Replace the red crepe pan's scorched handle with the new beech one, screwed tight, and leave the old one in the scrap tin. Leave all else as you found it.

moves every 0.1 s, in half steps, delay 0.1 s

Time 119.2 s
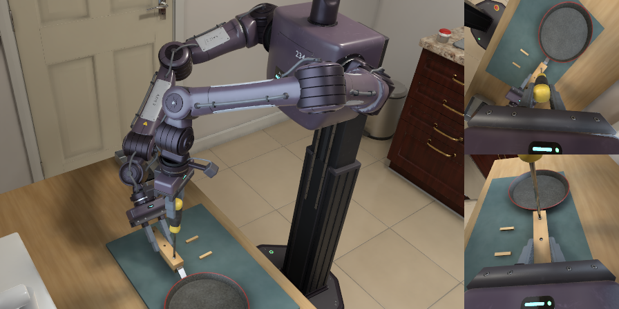C537 R473749476543568441420500441029e472660579 L481704465500600501462501407029e552609458

L501504502500612500500e494508500
L501504502500612500500
L501502502500614500500e491506504
L501502502500614500500
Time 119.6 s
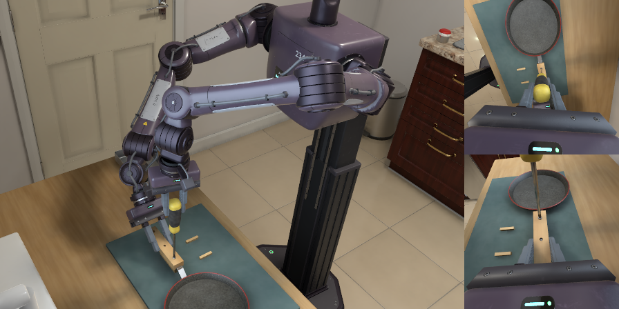C537 R473750476543568441420500441029e472660579 L480704465500600500403500476029e552609458

L501502502500612500500e493506504
L501502504500606500500
L501502504500596500500e491506504
L503502505500582500500
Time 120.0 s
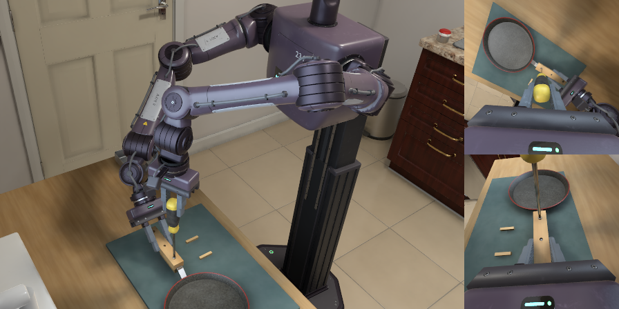C537 R473750476543568441420500441029e472661579 L480704465500600500416500554029e551609459

L503502503500568500500e494510499
L503502503500554500500
L501502502500542500500
L501502502500528500500
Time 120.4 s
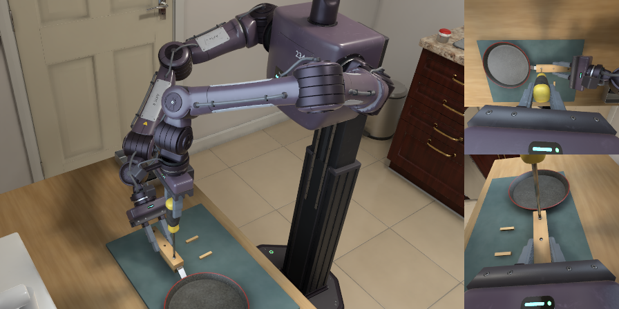C537 R473749476543568441419500441029e472660579 L480704465500600500451500587029e551610458

hold
L501502502500510500500
hold
hold
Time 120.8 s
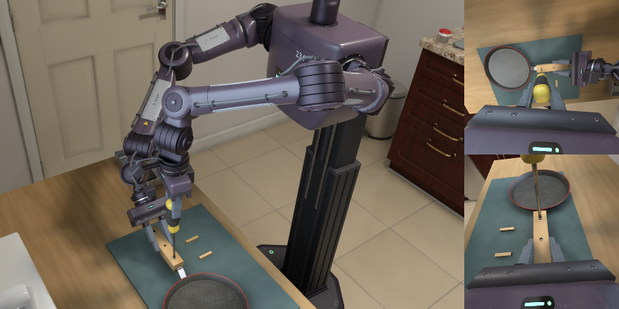C537 R473750476543568441419500441029e472661579 L480704465500600500459500591030e551609458

L501500502500498500500
L503496503500490500500
L503492503500490500500
R501496502500500500516 L501486502
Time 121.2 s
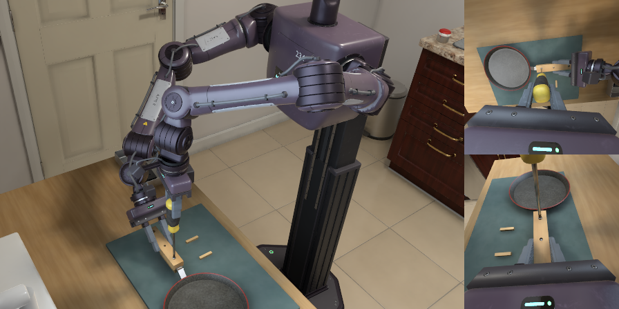C537 R473749476544568441420500441029e472660579 L480704465500600500457500590030e552609458

L501474504
L501468502
L503468503
L503474503
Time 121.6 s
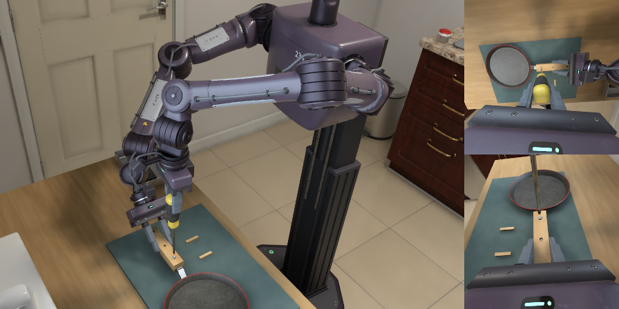C537 R473749476544568441420500441029e472660579 L480700465500600500455500589030e552607458

L503486503
hold
hold
hold
hold
